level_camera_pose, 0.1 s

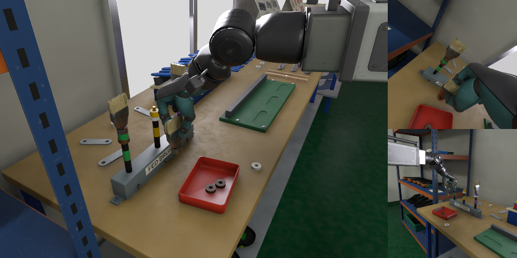R -39 307 486, -1 100 -1, -82 0 58, 11, tips 15 34 122, 23 61 123, 7 60 123, -8 29 65, -17 31 57. Camera 480, 0 53 85, 100 0 0
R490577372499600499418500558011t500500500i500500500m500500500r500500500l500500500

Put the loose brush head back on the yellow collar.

R487568381499600499427500569000t501516493i500492498m499490496r500500499l500500501
